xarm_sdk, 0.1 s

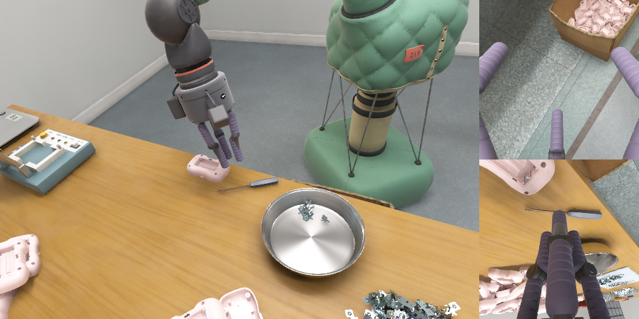R 475 -711 817, 25 11 -96, -56 83 -5, 20. L 600 49 855, 6 -79 -62, -98 -17 13, 102. Camera 868 -761 1171, -72 12 -68, 29 95 -14
right.set_servo_cartesian([475.3, -710.8, 817.0, -177.0, 15.7, -145.0])
right.set_gripper_position(168)
left.set_servo_cartesian([599.7, 48.9, 855.3, 168.5, -51.0, -71.0])
left.set_gripper_position(850)

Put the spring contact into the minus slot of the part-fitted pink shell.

right.set_servo_cartesian([512.1, -688.9, 824.8, -184.1, 24.3, -153.0])
right.set_gripper_position(160)
left.set_servo_cartesian([599.6, 49.1, 855.3, 168.6, -51.1, -71.1])
